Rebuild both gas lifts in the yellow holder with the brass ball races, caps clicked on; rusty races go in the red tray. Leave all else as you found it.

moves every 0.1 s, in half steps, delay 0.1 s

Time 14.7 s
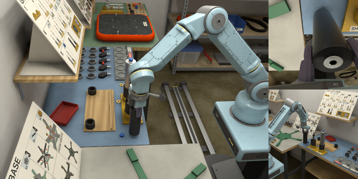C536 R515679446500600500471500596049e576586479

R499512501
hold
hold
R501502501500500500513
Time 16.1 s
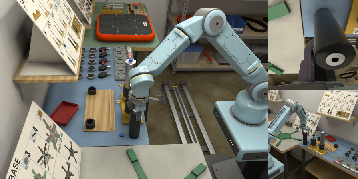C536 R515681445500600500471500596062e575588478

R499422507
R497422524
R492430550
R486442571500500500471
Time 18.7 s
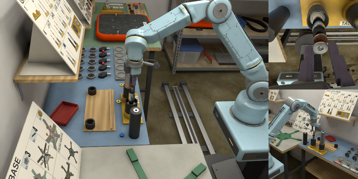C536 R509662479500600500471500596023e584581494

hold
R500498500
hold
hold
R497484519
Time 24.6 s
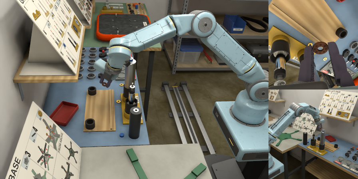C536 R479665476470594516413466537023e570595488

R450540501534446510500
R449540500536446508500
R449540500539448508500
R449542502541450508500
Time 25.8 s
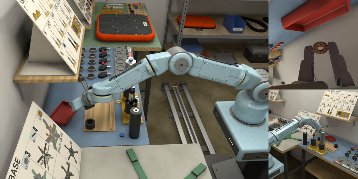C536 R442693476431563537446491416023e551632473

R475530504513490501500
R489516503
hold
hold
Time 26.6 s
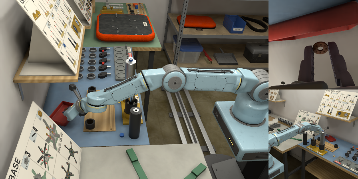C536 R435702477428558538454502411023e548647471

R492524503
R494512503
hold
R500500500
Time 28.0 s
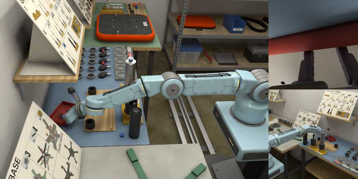C536 R433706478428557538454502411034e548656470

R507478495
R517458494
R530452506494504497500
R541458524486508495500e513402536
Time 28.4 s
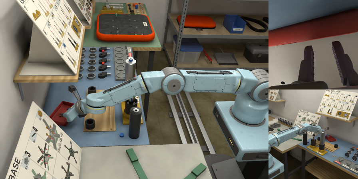C536 R435702477428557538454502411029e548647471

R552460547476514491500
R562460562467520489500
R566464573460528485500
R563472576457532482500
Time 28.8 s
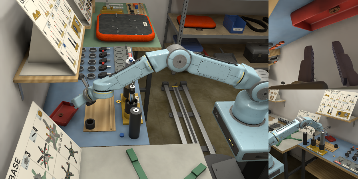C536 R446692486435567535445490417029e553625482

R562480581457536479500
R562486584456540477500
R559496584458542475500
R559502584459546474500
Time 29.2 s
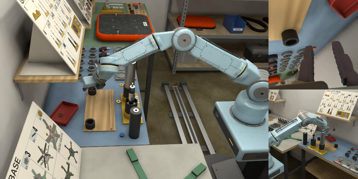C536 R460687504454585525423476441029e559615500

R563512585462548473500
R563518582466548472500
R566524582472550472500
R567530575478548474500
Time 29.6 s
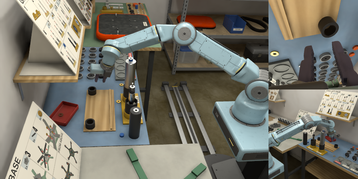C536 R472689520476596513406480473029e562617515

R571538573481544477500e518518554
R571540568485540481500e522512556
R568544559492534488500e529500551
R563548549498528496500
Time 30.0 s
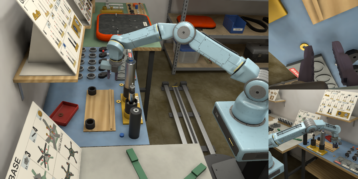C536 R489697538498600501401498514029e566620526

R543544533500518500500
R521536516500510500500
R507522504
hold
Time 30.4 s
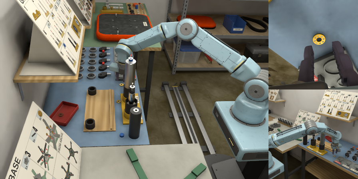C536 R498706546500600500404500529029e571620533

hold
hold
R501512501
R501522501
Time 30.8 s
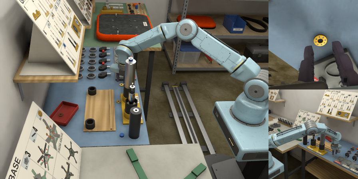C536 R498707546500600500404500529029e571620533

R500526503
R499520501
R500512500
R500504500
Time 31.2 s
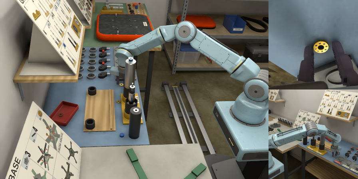C536 R499713546500600500404500529029e570623534

hold
hold
R500500500500502500491
hold
hold
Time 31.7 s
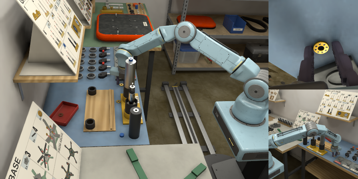C536 R499713546500600500405500530025e570623534

R500500500500500500492
hold
hold
R500496500500500500504
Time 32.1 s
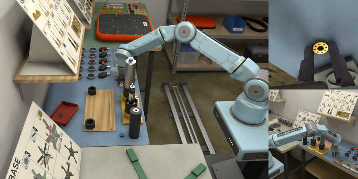C536 R499713546500600500405500530023e570623534

R500472500
R500444497500504500500
R497416492500512500500
R494402483500518500500
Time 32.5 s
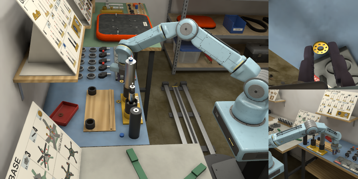C536 R499704546500600500405500532023e571620533

R492398473500524500500
R491398468499528499500
R488400462499530499500
R487402458501532499500
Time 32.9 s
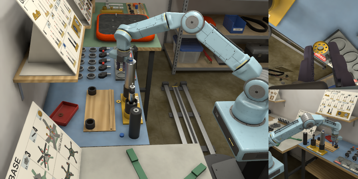C536 R497682540500600500413500550023e573608527

R488404454501534499500
R491408448500534500500
R493410442500536500500e504470460
R497416432500536500500
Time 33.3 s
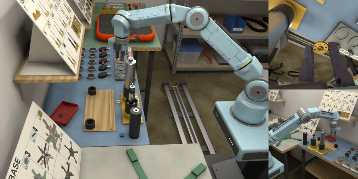C536 R494661529500600500429500571023e574599517

R505430423499536499500
R514440413499536499500
R524464408500534500500
R532484405500532500500
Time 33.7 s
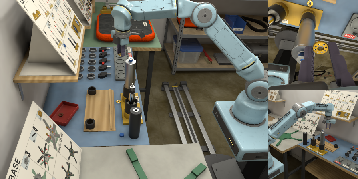C536 R496646512500600500451500587023e577591507

R538504399500530500500
R539518401501526499500
R538532410501522499500
R535542421499518499500
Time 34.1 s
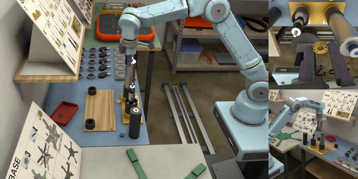C536 R504648490500600501471499596023e584581496

R524544444499510499500
R513540468500504500500
R505522488
hold
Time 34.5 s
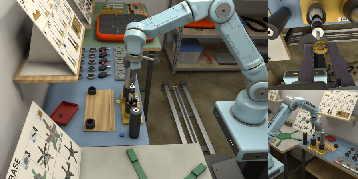C536 R509657479500600500478500598023e585579491

R500500500
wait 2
R501514501
R503526500
R503530500e493508510
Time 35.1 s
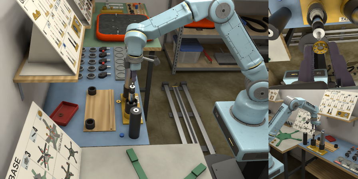C536 R509658479500600500478500598023e585579491

R501530499
R500530500
R500528500
R501516501
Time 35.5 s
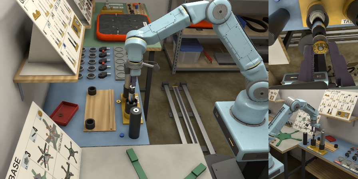C536 R509665479500600500478500598023e583581493

R500504500
hold
hold
R500500500500500500510
hold
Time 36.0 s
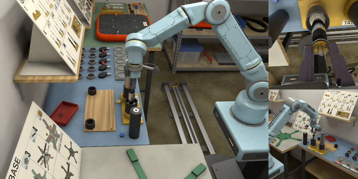C536 R509667479500600500478500598023e582582493

hold
hold
R500496500
R501476499
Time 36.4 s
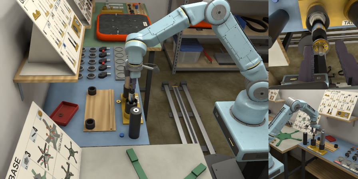C536 R509667479500600500478500598033e582582493

R501452499
R502434513500498500500
R500428533500496500500
R498434558500494500500
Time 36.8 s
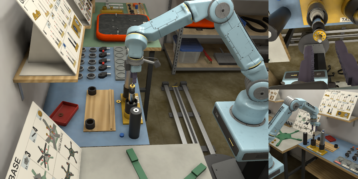C536 R510657480500600500477500597033e586579492

R496442575500494500500
R494454589500494500500
R490468591500494500500
R488492576
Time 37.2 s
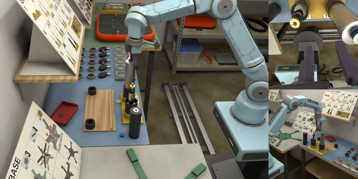C536 R509644496500600500473500596033e589577498

R487514556500498500500
R492530533500498500500
R495536514
R499524504
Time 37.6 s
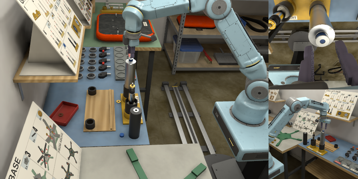C536 R507646509500600500471500596033e587580503

hold
hold
hold
R500500500500500500486
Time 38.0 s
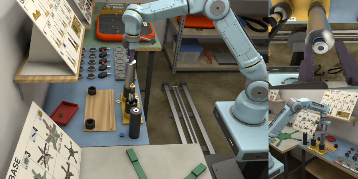C536 R507649509500600500471500596033e586581504

hold
hold
hold
R499496499500500500494
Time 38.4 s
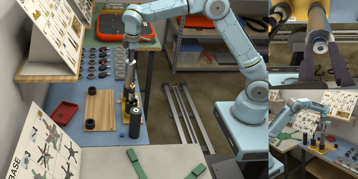C536 R507649509500600500471500596023e586581504

R498482496
R499468489
R501472463
R501488433500502500500
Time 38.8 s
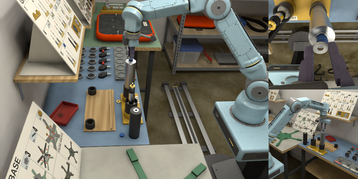C536 R506644507500600500471500596023e587580503

R503510413500506500500
R506528411500508500500e496496472
R509542416500506500500
R511550426500506500500
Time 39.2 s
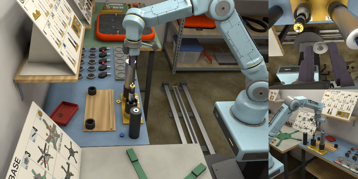C536 R507647491500600500475500597023e587579496

R510546450
R506536476500502500500
R501520493
hold
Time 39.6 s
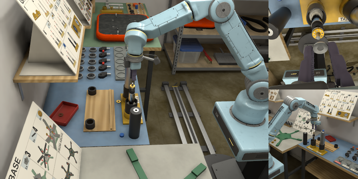C536 R509657479500600500478500597023e585579492

hold
R501500501
hold
R500500500
R500502500
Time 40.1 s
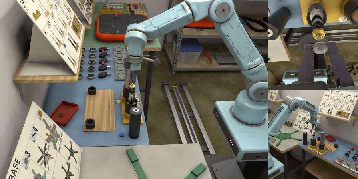C536 R509657479500600500477500597023e585579492

R500512500
R500522500
R500528500
R501528499
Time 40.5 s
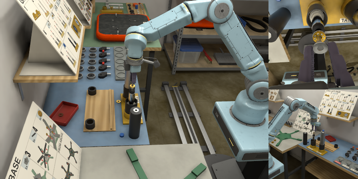C536 R509661479500600500477500597023e584580492

R501526499
R500522500
R500514500
hold
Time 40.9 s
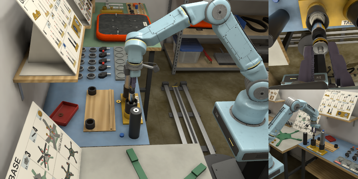C536 R509666479500600500477500597023e583581493

hold
hold
R500500500500500500511
hold
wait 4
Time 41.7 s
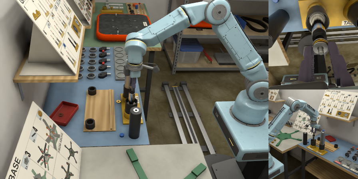C536 R509666479500600500477500597025e583582493

hold
hold
R500488500
R501468496
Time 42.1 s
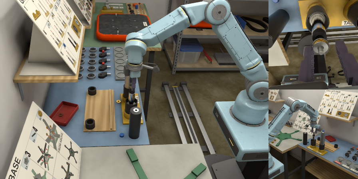C536 R509666479500600500477500597034e583582493

R502456486
R503456470
R502468448500500500529
R505488426500498500500
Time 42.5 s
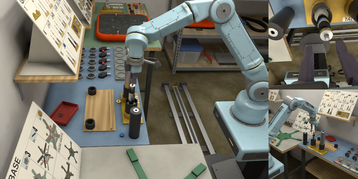C536 R510657474500600500478500597034e585579490

R509510413500496500500
R513526412500494500500
R515538419499492499500
R517548428499492499500
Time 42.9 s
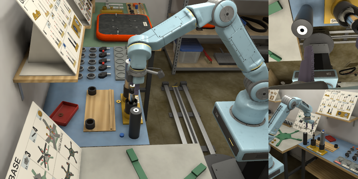C536 R512660456500600500474500597063e584579482

R513550450500496500500
R507544474e484514494
R502530491
hold
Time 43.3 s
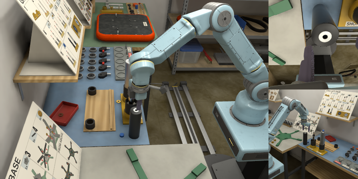C536 R514669447500600500471500596063e581582478

R501502499
hold
R499500501
hold
hold
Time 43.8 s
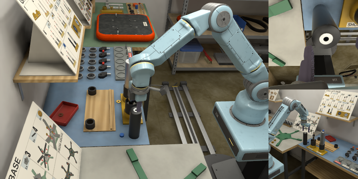C536 R514671446500600500471500596063e580583478

hold
R499498501
hold
R500500500
hold
R501502499
R503514494
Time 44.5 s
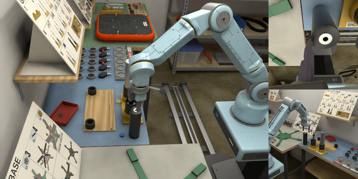C536 R514671447500600500471500596063e580583478

R501530490
R500542494
R500548500
R500540503
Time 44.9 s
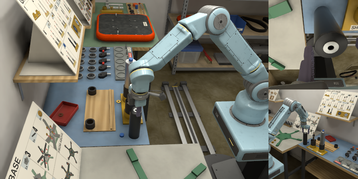C536 R514677445500600500471500596063e578585477

R499530501
R499516501
hold
R501500501499500499500
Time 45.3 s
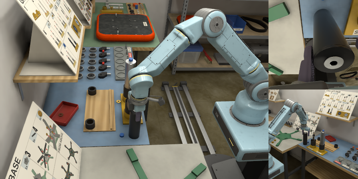C536 R514683446500600500471500596063e575588477

hold
R500500500
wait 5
R500500497500500500460
R500500497500500500460
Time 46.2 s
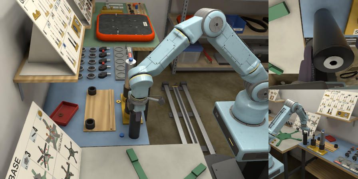C536 R514683446501600499471501596063e575588477

R500500500500500500460
R500500503500500500460
R500500500500500500490
R501500499500500500490
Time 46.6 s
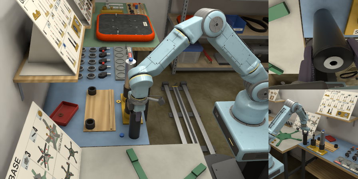C536 R514683446501600499471501596049e575588477

R501488499500500500490
R500464500
R499434501
R500412500
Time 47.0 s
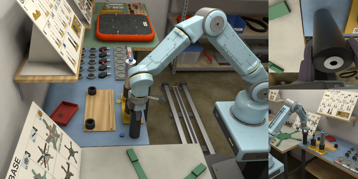C536 R514680446501600499471501596049e576587477

R500400506
R497398519
R494404530
R492410541
